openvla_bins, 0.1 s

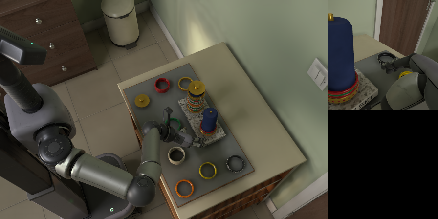R 120 103 1320, 51 -7 85, 74 54 -40, 81, tips 12 -8 104, 19 84 106, 5 86 106, -8 34 54. Base. Camera 2117, -5 -47 -88

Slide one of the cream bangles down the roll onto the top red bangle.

115 136 124 129 134 136 255 128 128 128 128 128 128 128 128 128 128 128 128 128 128 128
